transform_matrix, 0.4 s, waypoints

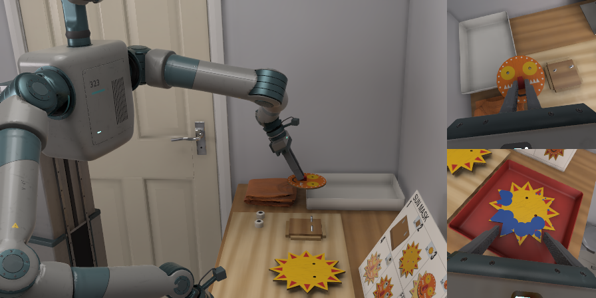R 582 -221 21, 44 32 -84, 58 -81 0, 123. L 512 569 144, 44 8 -89, 19 -98 0, 19. Base. Camera 968 -1095 861, -39 86 -33, 92 40 -5
right matrix: 0.683 0.584 0.439 0.582 0.490 -0.812 0.317 -0.221 0.542 -0.002 -0.840 0.021; gripper: 0.123
left matrix: 0.876 0.186 0.445 0.512 0.166 -0.983 0.083 0.569 0.452 0.001 -0.892 0.144; gripper: 0.019
base: 0.000 0.000 0.000

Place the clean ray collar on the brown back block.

right matrix: 0.681 0.587 0.437 0.582 0.492 -0.810 0.320 -0.220 0.542 -0.003 -0.840 0.052
left matrix: 0.875 0.186 0.446 0.512 0.166 -0.983 0.083 0.569 0.454 0.002 -0.891 0.143; gripper: 0.012
